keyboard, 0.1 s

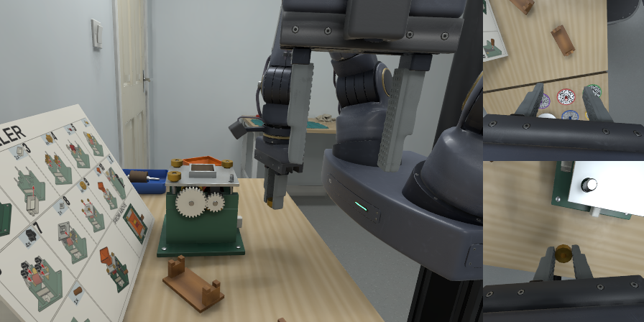R 79 242 589, 0 100 0, -40 0 91, 25. L 82 53 236, 0 100 0, 99 0 -12, 60. Base. Camera 345, 2 27 96, 100 -6 0

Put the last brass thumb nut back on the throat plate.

R> a1 r3 q4 x13
